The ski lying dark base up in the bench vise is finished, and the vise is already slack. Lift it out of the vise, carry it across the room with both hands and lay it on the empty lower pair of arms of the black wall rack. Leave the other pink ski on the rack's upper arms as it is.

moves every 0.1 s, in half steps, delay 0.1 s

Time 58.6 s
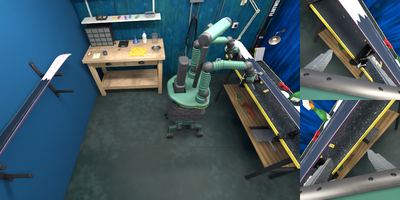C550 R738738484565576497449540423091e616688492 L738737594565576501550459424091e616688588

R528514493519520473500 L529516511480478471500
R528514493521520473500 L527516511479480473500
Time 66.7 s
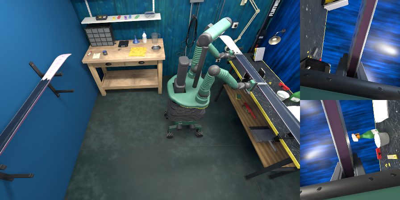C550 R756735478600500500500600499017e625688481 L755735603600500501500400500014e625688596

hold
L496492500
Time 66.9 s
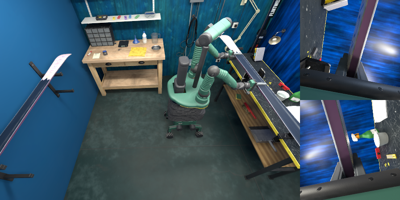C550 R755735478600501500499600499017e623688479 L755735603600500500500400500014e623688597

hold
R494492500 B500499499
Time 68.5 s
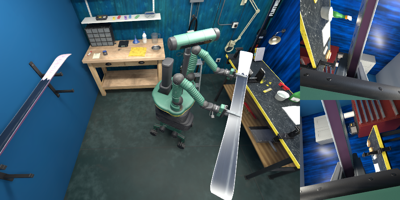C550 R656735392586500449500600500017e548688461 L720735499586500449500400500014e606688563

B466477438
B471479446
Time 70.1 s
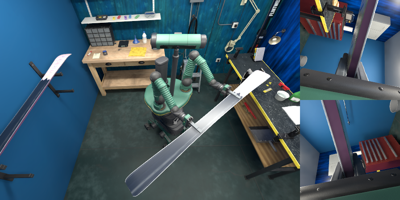C550 R579734362559500420500600499017e502688469 L679735436559500419500400500014e596688540

B511498445
B512498440
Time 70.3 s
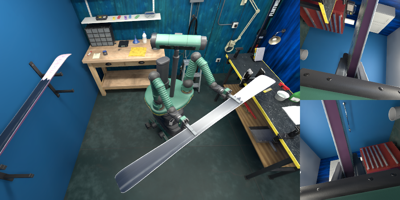C550 R567735358553500415499600500017e500688470 L674735423552500415500400500014e599688533

B512498436
B513497432
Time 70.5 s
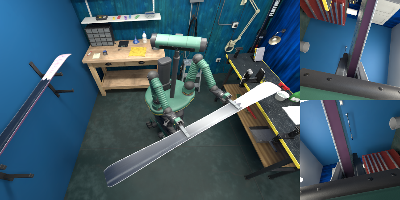C550 R553735353544500410499600500017e497688472 L665735408544500410500400500014e601688526

B514496429
B514496426
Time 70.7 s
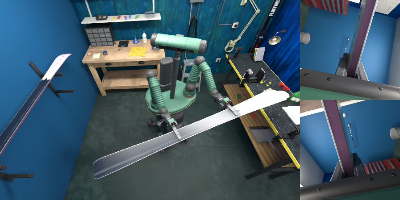C550 R537734351534500406499600499017e494688475 L655735393534500406500400500014e603688517

B514497423
B515497421
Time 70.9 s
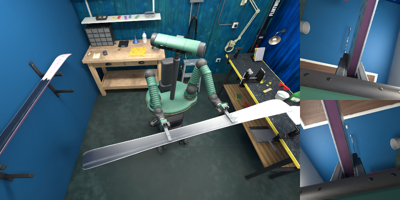C550 R524735349526500404499600500017e491688477 L645735381526500403500400500014e604688507

B516496420
B516496419
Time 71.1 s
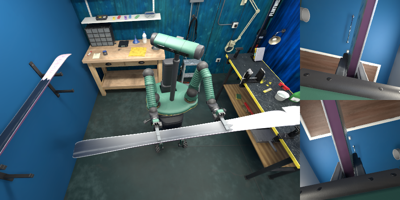C550 R500734350511500401499600500017e488688481 L624735363511500401500400500014e605688496

B515496417
B515496416
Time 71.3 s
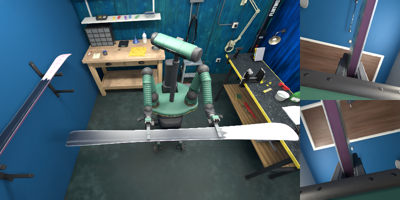C550 R481734353498500400499600500017e486688485 L606735351498500400500400500014e603688485

B516496417
B516497418
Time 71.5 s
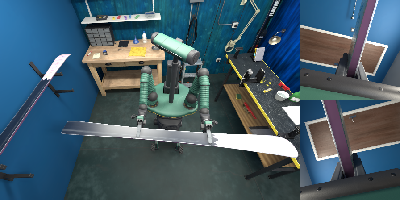C550 R462735360485500401499600500017e484688489 L585735341485500401500400500014e600688474

B516497418
B516497419
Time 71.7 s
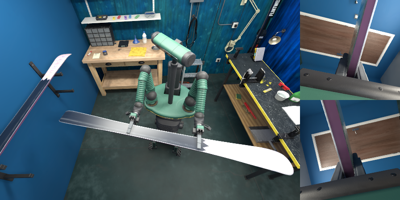C550 R444735368473500404499600500017e482688494 L564735333473500404500400500014e596688464

B515496421
B514496424
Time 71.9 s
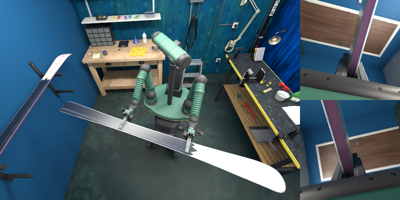C550 R428734378461500408499600500017e482688498 L543735328461501408500400499014e591688454

B514497427
B514497429
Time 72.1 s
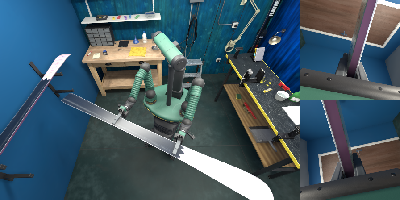C550 R414735389450500413500600501017e481688503 L522735327450500413500400500014e584688446

B513497432
B512497436
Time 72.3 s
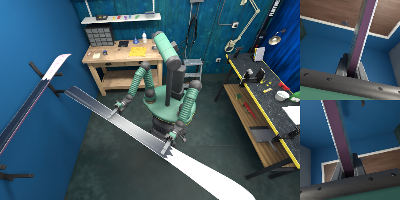C550 R402734401441500419500600501017e482688506 L503735327441500419500400500014e578688439

B511498441
B511498445
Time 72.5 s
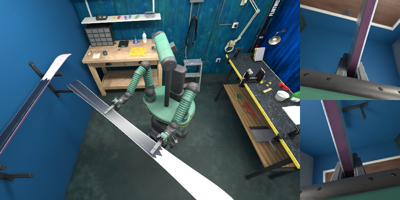C550 R393734413434500425500600500017e482688510 L486735330433500425500400500014e571688433

B510498449
B509498454
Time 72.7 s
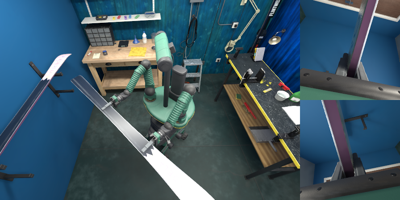C550 R386735424428500431500600501017e483688513 L472735333427500431500400500014e565688428

B507498460
B506499466
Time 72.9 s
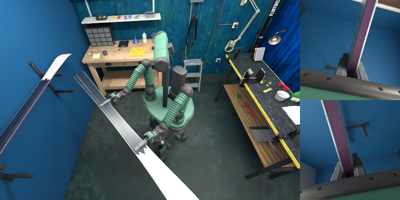C550 R381735433423500436500600501017e484688515 L460735336423500436500400500014e559688425

B506499471
B505499477
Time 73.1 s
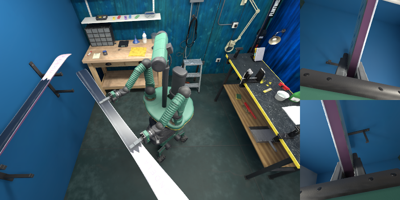C550 R378735440420500440500600500017e485688517 L452735340420501440499400500014e555688423

B503499483
B502500488
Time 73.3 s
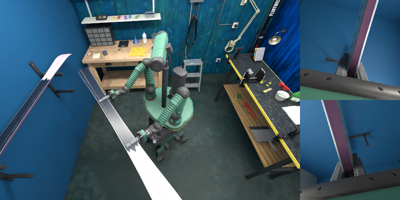C550 R376735445418501443500600501017e485688518 L447735342418500443500400500014e552688422

hold
hold
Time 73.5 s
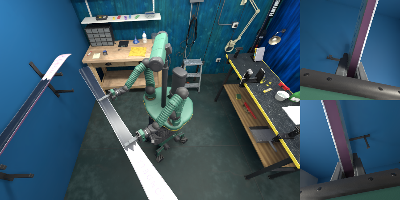C550 R375735447417500444500600500017e486688519 L444735343417500445500400500014e551688421

hold
hold
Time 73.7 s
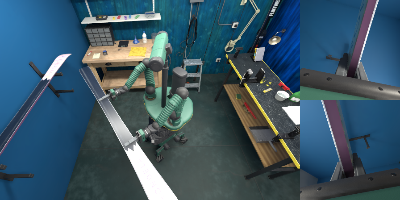C550 R375735447417500444500600500017e486688519 L444735343417500444500400500014e550688421

hold
hold
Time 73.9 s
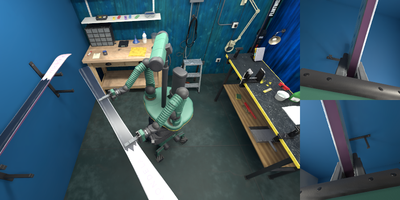C550 R375735447417500444500600501017e486688519 L445735343417500444500400500014e551688421

hold
hold
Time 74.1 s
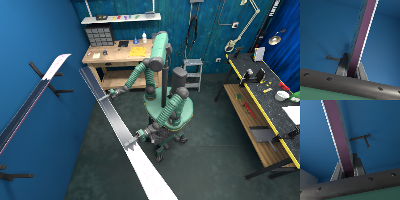C550 R375734447417500444500600500017e486688519 L444735343417500444500400500014e551688421

R504492502500500500500 L504492502500500500500
B506501496
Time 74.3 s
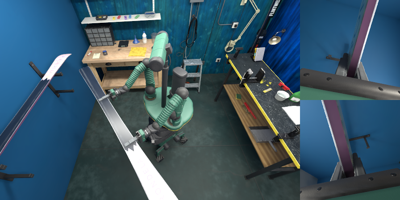C550 R375735447417500444500600501017e486688519 L445735343417500444500400500014e550688421

B514502490
B522503484
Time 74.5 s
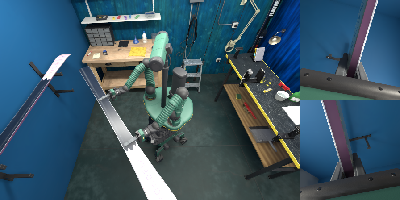C550 R374734447417500445499600500017e485688518 L443734343416500445500400500014e550688420

B530504479
B538505474
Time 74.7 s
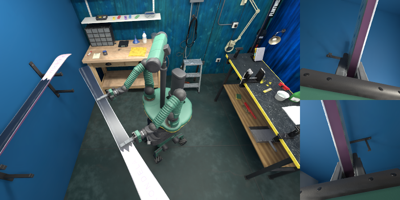C550 R369734448415500447500600500017e483688516 L435734341415500448500400500014e545688417

B545506468
B551507464
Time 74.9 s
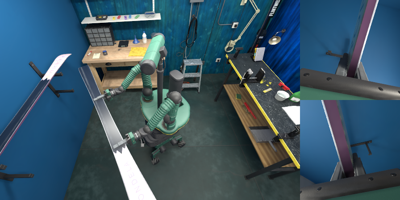C550 R361734448413500451500600501017e478688512 L422734339413500451500400500014e536688410

R502492502 B557507460
B561507457
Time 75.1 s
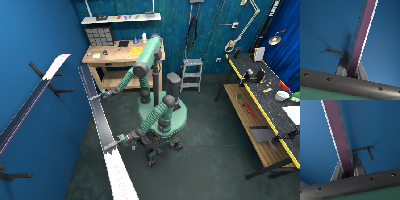C550 R351734450410500456500600501017e472688508 L405734338410500457500400500014e524688403

B564507455
B566508453
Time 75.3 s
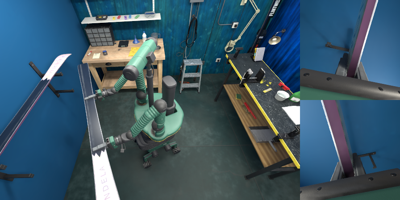C550 R339734453407500462500600501017e464688503 L385735337407500463500400500014e509688394

B568508452
B568508452
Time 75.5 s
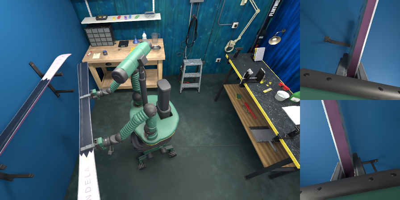C550 R327734457405500469500600501017e455688498 L364735338405500470500400500014e492688386

L504494504 B567508453
B565508454
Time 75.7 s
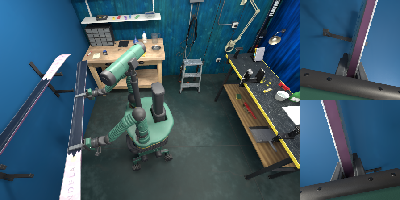C550 R314734462403500476500600501017e445688493 L342735341403500477500400500014e474688379

B563507456
B559507459
